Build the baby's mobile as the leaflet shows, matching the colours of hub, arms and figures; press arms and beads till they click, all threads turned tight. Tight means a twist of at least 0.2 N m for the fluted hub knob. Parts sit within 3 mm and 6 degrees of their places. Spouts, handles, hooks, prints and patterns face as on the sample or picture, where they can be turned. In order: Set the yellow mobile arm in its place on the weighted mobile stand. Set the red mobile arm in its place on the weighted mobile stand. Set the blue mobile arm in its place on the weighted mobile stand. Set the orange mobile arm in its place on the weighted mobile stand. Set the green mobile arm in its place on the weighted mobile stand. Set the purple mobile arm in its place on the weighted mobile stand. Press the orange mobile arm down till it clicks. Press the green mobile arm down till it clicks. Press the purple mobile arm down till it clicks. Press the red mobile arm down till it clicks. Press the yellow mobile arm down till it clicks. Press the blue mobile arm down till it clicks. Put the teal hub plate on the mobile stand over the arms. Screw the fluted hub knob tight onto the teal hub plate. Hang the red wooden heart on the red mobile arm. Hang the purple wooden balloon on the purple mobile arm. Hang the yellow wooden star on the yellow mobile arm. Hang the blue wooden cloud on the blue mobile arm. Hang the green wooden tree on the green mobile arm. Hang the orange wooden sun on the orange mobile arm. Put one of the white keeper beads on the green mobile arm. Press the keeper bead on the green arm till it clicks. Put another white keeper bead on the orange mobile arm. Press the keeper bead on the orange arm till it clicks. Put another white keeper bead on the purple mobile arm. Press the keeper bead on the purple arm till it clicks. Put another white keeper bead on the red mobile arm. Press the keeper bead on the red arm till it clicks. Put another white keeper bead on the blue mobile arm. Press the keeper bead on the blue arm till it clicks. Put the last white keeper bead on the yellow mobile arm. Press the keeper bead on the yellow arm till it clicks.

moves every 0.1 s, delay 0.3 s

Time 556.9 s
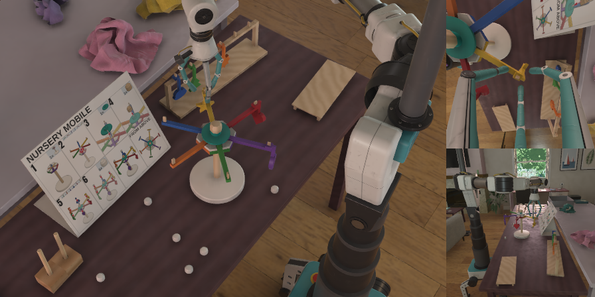C552 R488835562501600497476503597050t500463700i525515699m475515700e571758596

hold
R500499500
R501493500
R501485500t500503499
R501478499t500500499
R500474499501502500500t500499500i501500500m499500500
R498475502501507500500t500500501
R494478507501515500500t500502500e499488499
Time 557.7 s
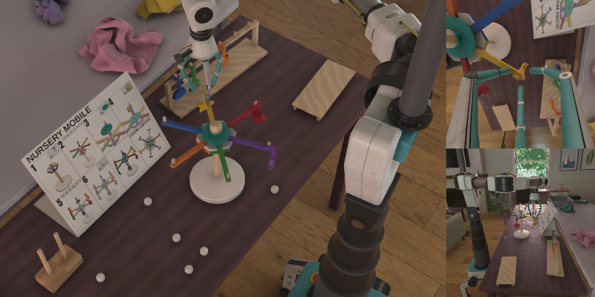C552 R488834562501600497476503597047t500468700i525515699m475515700e571757596

R491485513501526500500t500503500
R488492518501536500500
R487499520501542500500
R486503521501544500500
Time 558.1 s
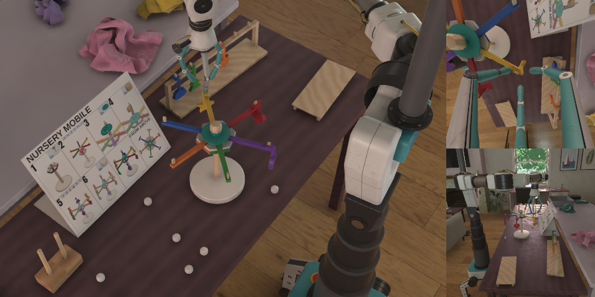C552 R488826563500600498484502599048t500468700i526515699m474515700e571754596

R486506521501544500500
R487507520501544501500
R487509520501544501500
R487510520501544501500
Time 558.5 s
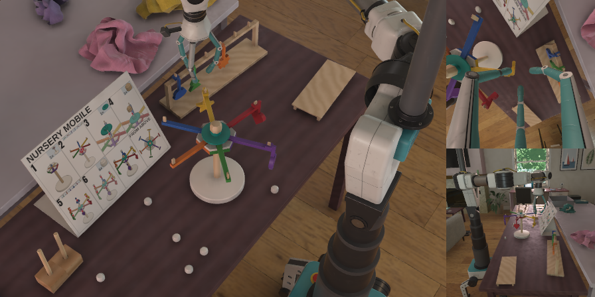C552 R484824569500600498522502598046t500470700i526515699m474515700e569753595

R487512520501544501500
R487512519501544501500
R488512519501544501500e492504496
R488511519501544501500e491503495
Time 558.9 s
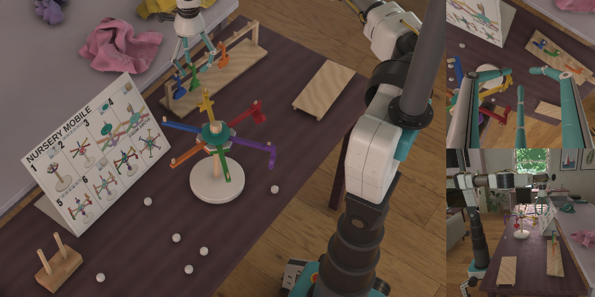C552 R479827577499600499567501574046t500470700i526515699m474515700e567754595

R487511520501544501500
R487511520500544502500
R487512520500544502500
R488512519500544502500
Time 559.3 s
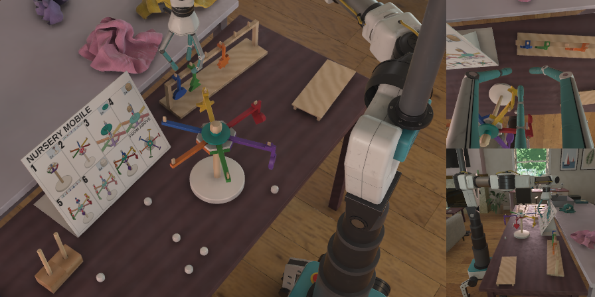C552 R474832585499600501597501524046t500470700i526515699m474515700e564756593

R487512519500544502500
R488515518501542502500
R489524516501535502500
R492531512501526501500
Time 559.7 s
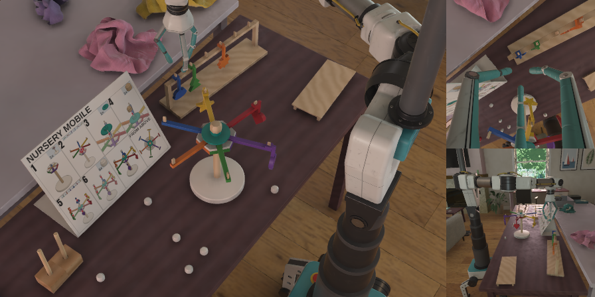C552 R470837592498600501596503473046t500470700i526515699m474515700e561758591

R495531507500515501500
R498523502500507501500
R500513500
hold
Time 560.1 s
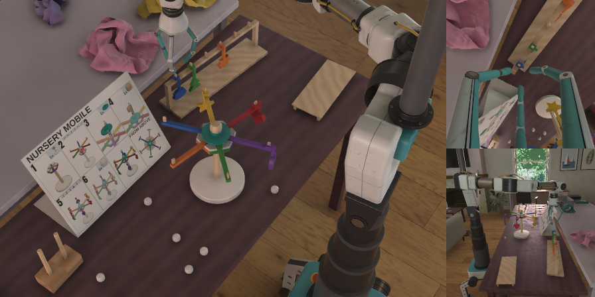C552 R466843598497600503578504438046t500470700i526515699m474515700e557762588

hold
hold
hold
hold
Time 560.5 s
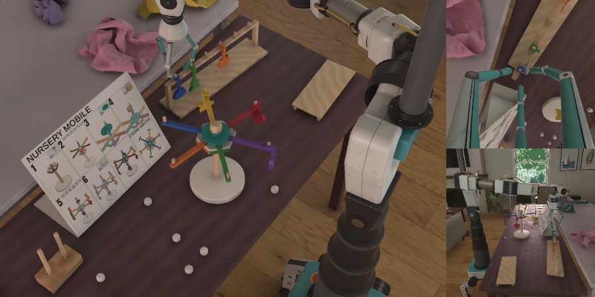C552 R465851600496600503572505430046t500470700i526515699m474515700e556765587

hold
R501498498
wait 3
R502505499500502499500
R503512499500503499500
R503520498500504499500
R502523499
R502522499
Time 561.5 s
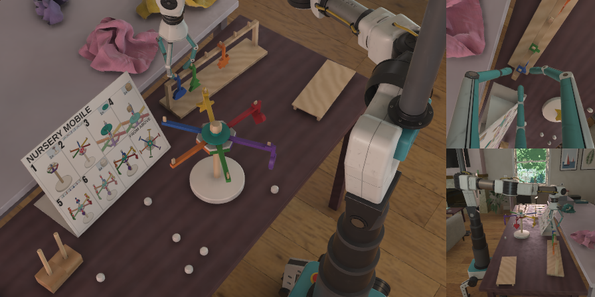C552 R465851600497600503571505430046t500470700i526515699m474515700e556765587

R501518499
R501511498501500500500
hold
hold
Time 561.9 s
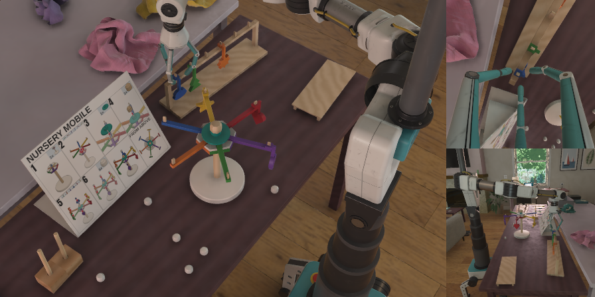C552 R466859600498600503569504428046t500470700i526515699m474515700e555769586

Rt500503500i498499500m503498500
Rt500505500i496498500m505497500
Rt500505500i496498500
Rt500505500i496498500m505497500
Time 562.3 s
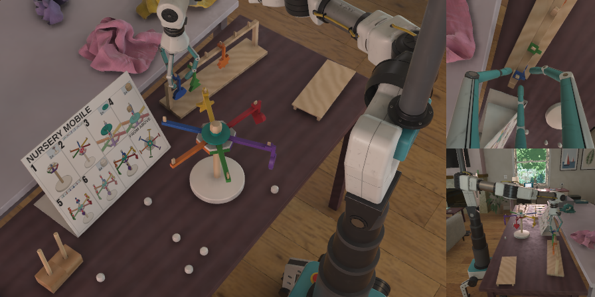C552 R466862600498600503569504428046t500470700i526515699m474515700e555770586

Rt500505500i496498500m505497500
Rt500505500i496498500m505497500
Rt500500499i496498500m505497500
Rt500499500i496498500m505497500
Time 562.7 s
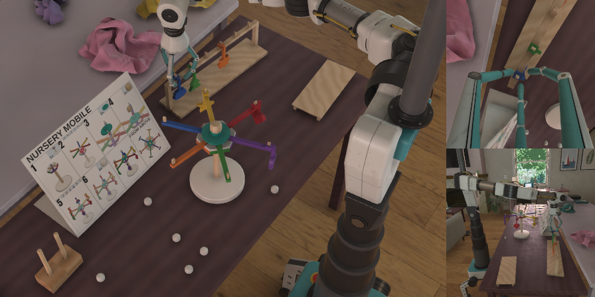C552 R466862600498600504569504428035t500476700i522512699m480512700e555770586

Ri496498500m505497500
Ri496498500m505497500
Ri496498500m505497500
Ri496498500
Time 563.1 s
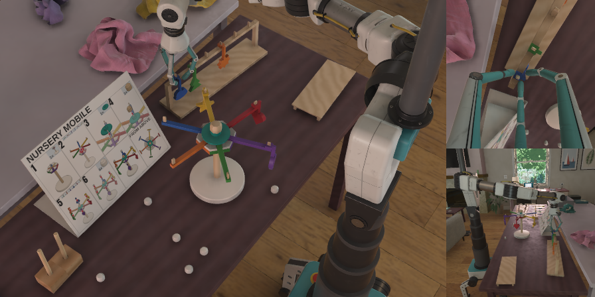C552 R466862600498600504569504428026t500478699i517510699m485508700e555770586

Ri496498500m501499499
Ri496498500
Rt500502500i499499500m503498499
Rt500506498i495497497m508495497
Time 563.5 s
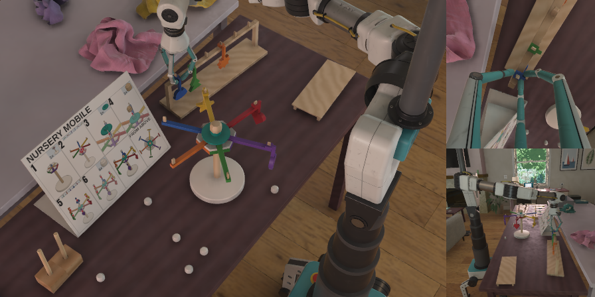C552 R466862600498600504569504428019t500477700i512507699m491506700e555770586

Rt500507498i493496497m510494497
Rt500508497i492495496m510493496
Ri492495497m510493496
hold
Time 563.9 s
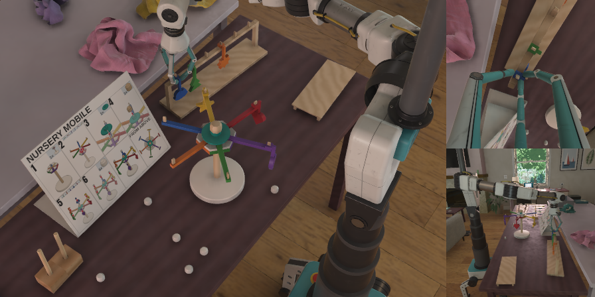C552 R466862600498600504569504428016t500478700i510506699m491506700e555770586

hold
R500492499
R501485499
R501477498
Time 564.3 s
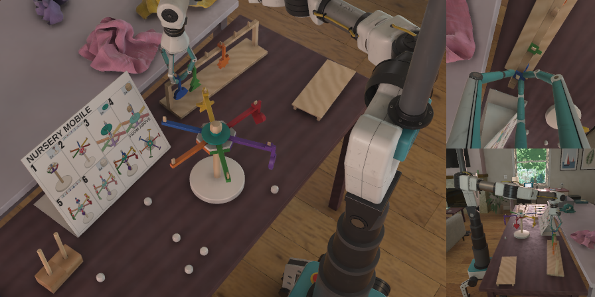C552 R466862600498600504569504428015t500479699i509506699m492505699e555770586

R503473496
R509470489
R515466483
R515456481500497500500
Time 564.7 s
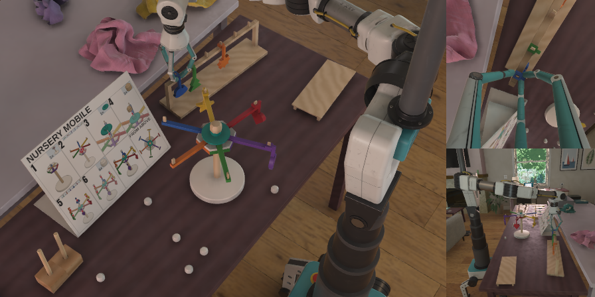C552 R466859600498600504569504428015t500479699i509506699m492505699e555768587

R511448482500493499500
R503454481500481499500
R498468479500470498500
R494482477500462498500
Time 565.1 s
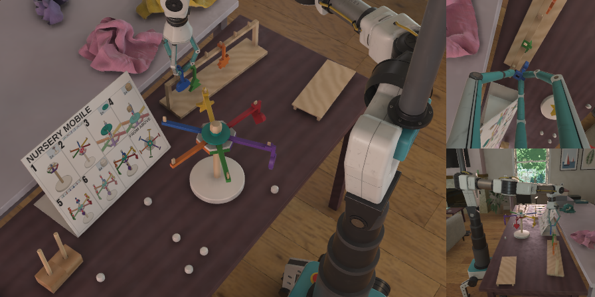C552 R470847596497600504569505428015t500479699i509506699m493505699e561763591

R492488476500459498500t500507499m510492496
R492490476500458498500
R492490476500458498500
R491490476500458498500
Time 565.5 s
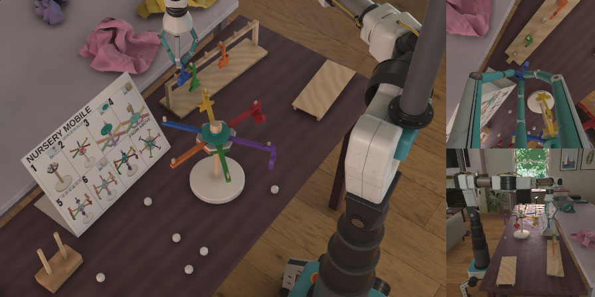C552 R470835589498600503587504451015t500479699i509506699m493505699e561757591

R491491477501458499500
R491491476501457499500e489495492
R492490477500457499500e489494492
R492490476500458499500
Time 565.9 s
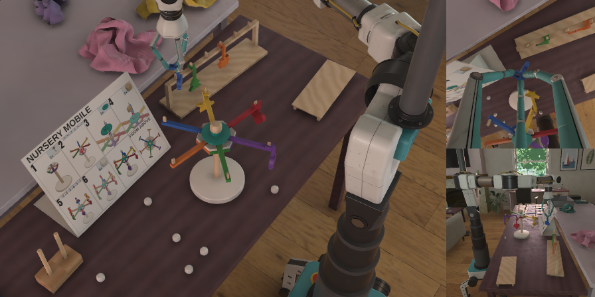C552 R467832582499600502600501498014t500478699i509505699m493505699e557756588

R492490476500458499500
R492490477500458499500
R491490477500458499500
R491490477500458499500
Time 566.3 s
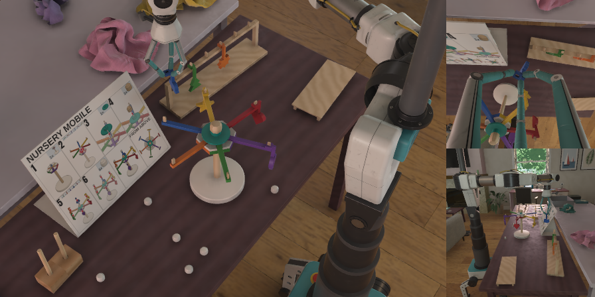C552 R463829574499600502588500547014t500478699i509505699m493505699e553754586

R491491476500457499500
R492490476500457499500
R492490476500458499500
R492490476500458499500
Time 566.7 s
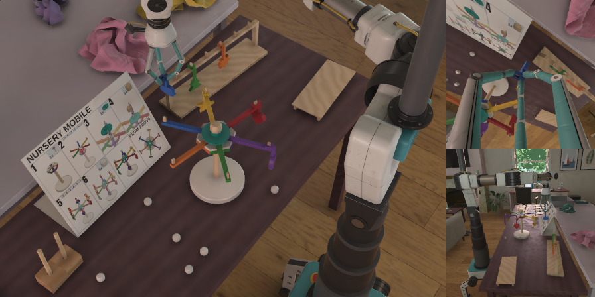C552 R461827568499600502561499579014t500478699i509505699m493505699e549753582

R492491477500458499500
R492491476500457499500i493496498m509492495
R492491476500458499500
R492490476499458499500
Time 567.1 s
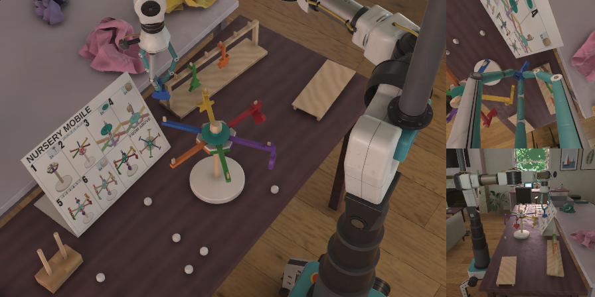C552 R458824560500600501515499599014t500478699i509505699m493505699e544751579

R492490477499458499500
R491490477499457500500
R492491476500457500500
R493492476500458500500
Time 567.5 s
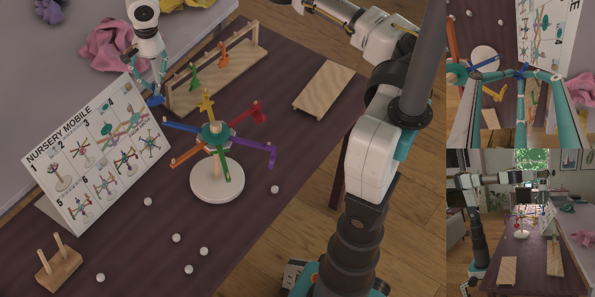C552 R454821552501600501460499592015t500478699i510505699m493505699e540750574

R496494476500460500500
R506503477499467500500
R516512480499475500500
R520516485500486500500
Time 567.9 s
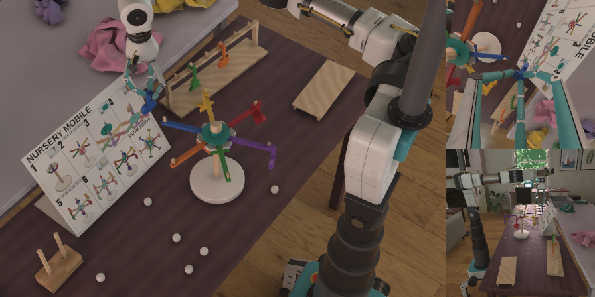C552 R451818544501600500421500561015t500478699i510505699m493505699e536749570

R518514491
R512509494500498499500
hold
hold
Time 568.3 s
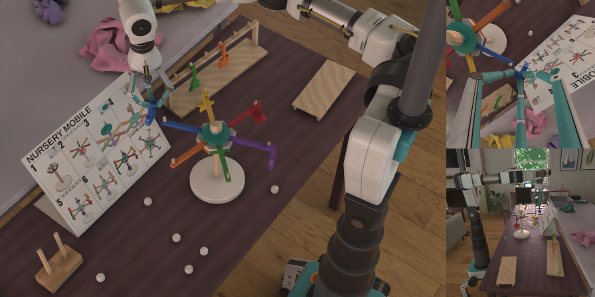C552 R454820538501600500406501534015t500478699i510505699m493505699e537751571

hold
R501499498
hold
hold
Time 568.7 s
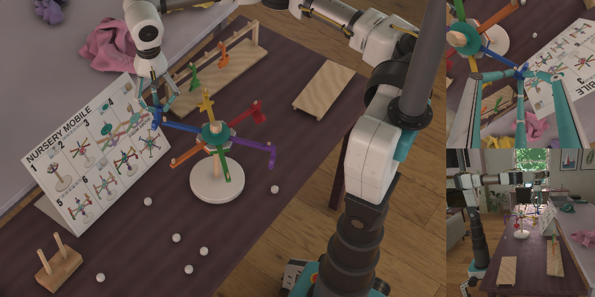C552 R457823536501600500405501531015t500478699i510505699m493505699e538752572

R504506498499498501500
R506514498499496501500t501508498m508491496
R507519498498495502500
R506519498499496501500
R504517498499497501500
R502514499
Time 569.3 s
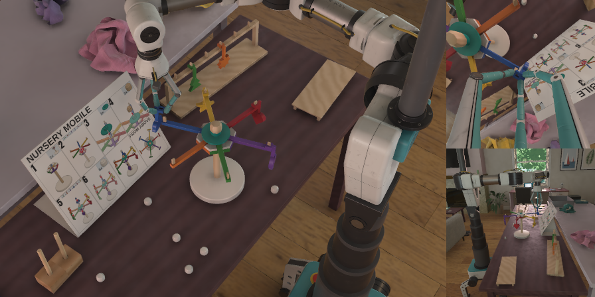C552 R458825536501600499405501530014t500478699i510505699m493505699e539753573

R501513499
R501512498
R501508498
hold
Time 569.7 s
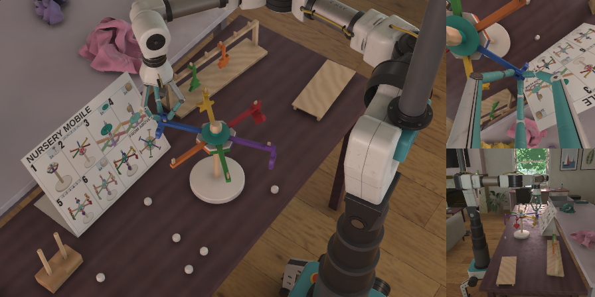C552 R460831536500600498403500525014t500478699i509505699m492504699e541757575

Ri493496497m510491495
R500501498t501510497i492495497m512490494
Rt501511497i490494496m513489494
Rt501511497i490493496m514489493
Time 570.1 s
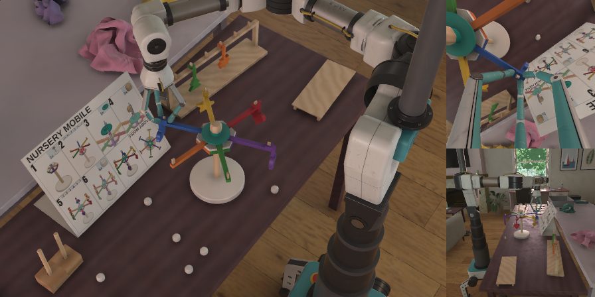C552 R460835536500600498403500525014t500479699i509506699m492504699e541759575

Rt500506499i495497498m507494497
Rt500500501i501500500m499500500
Rt500499500i501501500m499500500
Rt500498500i501501500m499500500
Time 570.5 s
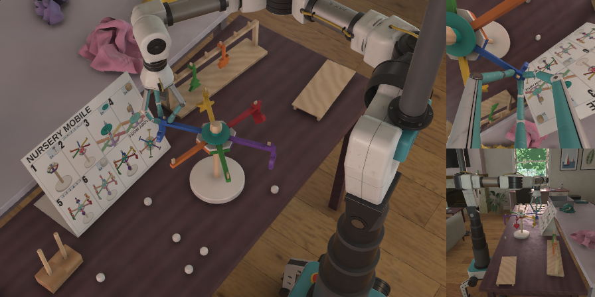C552 R460835536500600498403500525014t500479699i509506699m493505699e541759575

Rt500497500i502501500m498500500
Rt500496501i503501500m498501500
Rt500489500i511506500m488506499
Rt500483501i513507501m484509500
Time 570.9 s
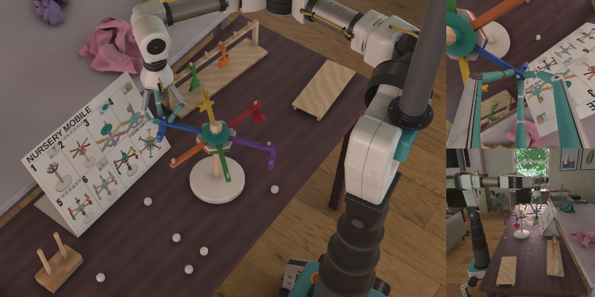C552 R460835536500600498403500525017t500478699i510507699m491506700e541759575

Rt500483501i511506500m487507500
Rt500487501
Rt500491501i502501500m499501500
hold
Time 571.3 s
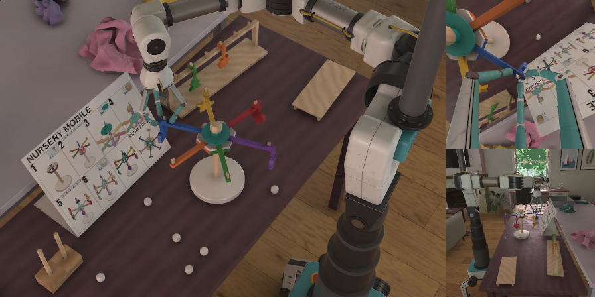C552 R459835536500600498403500525038t500470699i520512699m480511699e541759575

hold
Rt500497501
hold
Rt500498501
Rt500499501
hold
Rt500500501
hold
Rt500501500
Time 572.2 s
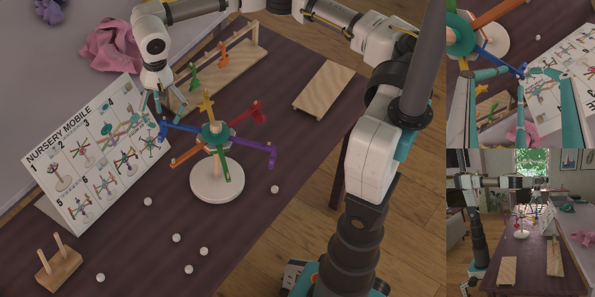C552 R459835536500600498403500525052t500461699i525515700m475515699e540759575

hold
Rt500501500
Rt500502500
hold
Rt500502500
Rt500503500
hold
Rt500503500
Rt500503500
Rt500504500
hold
hold
Rt500504500
hold
Rt500505500
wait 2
R499494499
R499488499t500504499
R500480499t500501499
R501476499500501500500t500499500
R502475502500505500500t500499500
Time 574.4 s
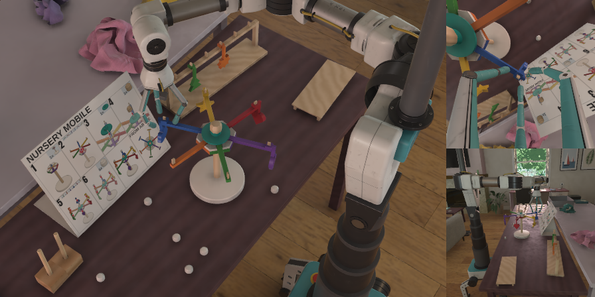C552 R460835536500600498403501525049t500467700i525515700m475515699e540759575

R502478506500511500500t500502500
R504486514501521500500t500503500i496497499m504497499
R507495521501530500500t500508498i490494497m510494497
R508503526501537500500t500501500i499499500m501499500
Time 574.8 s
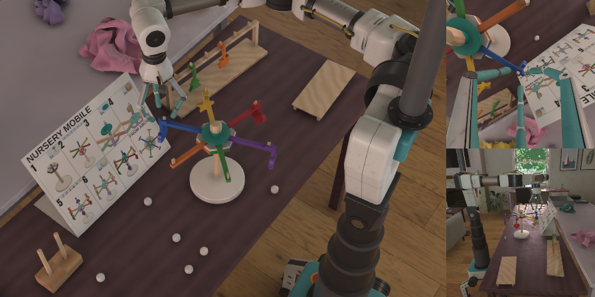C552 R460829536500600498403500526048t500468699i525515700m475515699e541755575

R508505528500541500500i505503501m495503501
R508506528500542500500
R508506528500542500500e513499512
R508506529500542500500e513501512
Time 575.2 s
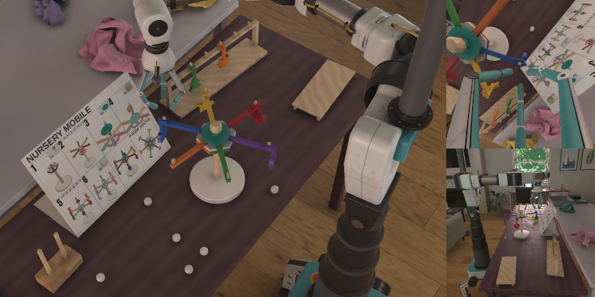C552 R461825543499600499416500554034t500474698i519511698m481511698e544754578

R507506529500542500500e513500511
R507506529500542500500e514503511
R507505528500542500500e513502510
R508506528500542500500e513504510
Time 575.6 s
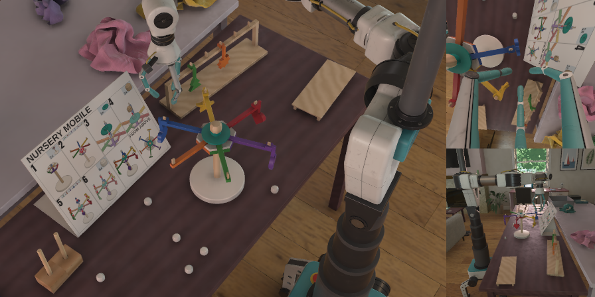C552 R464827551499600499447500584046t500471699i526515699m474515699e549754583

R508506528500542500500e511505509
R508505529500542500500
R508505528500542500500
R508505528500542501500
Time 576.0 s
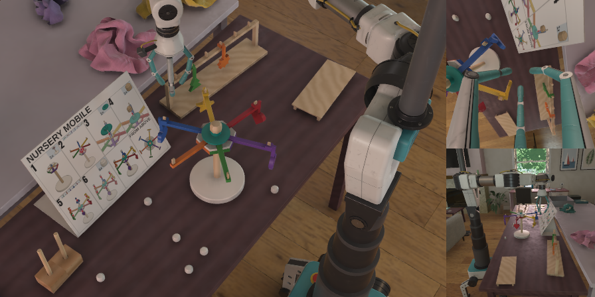C552 R466830563498600499499501600046t500471699i526515699m474515699e554755586

R508506528501542501500
R508506529501542501500
R508505529500542500500
R507505528500542501500
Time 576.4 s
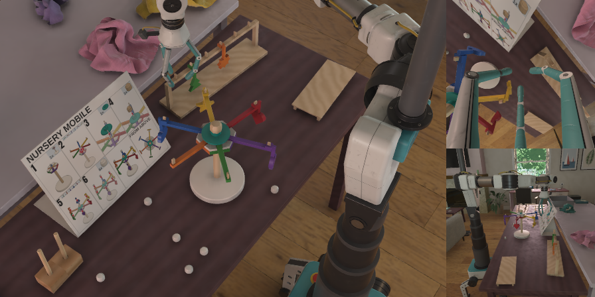C552 R469832573498600500547501588046t500471699i526515699m474515699e558756589

R507505528500542501500
R507505528500542501500
R508505528499542501500
R508505528499542501500
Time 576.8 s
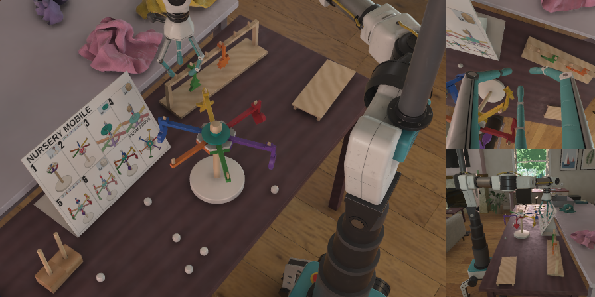C552 R471834582498600501580501560046t500471699i526515699m474515699e562757592

R508506529500542501500
R508506528500542501500
R508506529500542501500
R508506528500542502500
